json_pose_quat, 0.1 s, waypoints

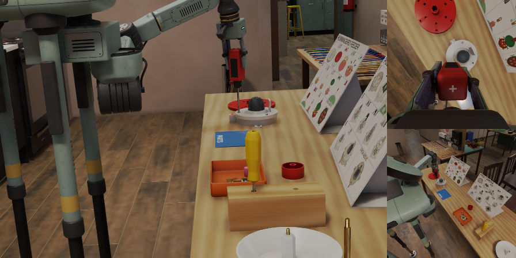R 547 489 1009, 13 17 -98, 87 -50 2, 41. Base. Camera 490 -1420 1291, -5 96 -26, 100 4 -6
{"arm": {"position": [0.547, 0.489, 1.009], "rotation": [0.043, -0.860, -0.498, -0.098], "gripper": 0.041}, "base": [0.000, 0.000, 0.000]}

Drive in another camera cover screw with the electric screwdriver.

{"arm": {"position": [0.547, 0.491, 1.001], "rotation": [0.040, -0.861, -0.499, -0.093], "gripper": 0.030}}
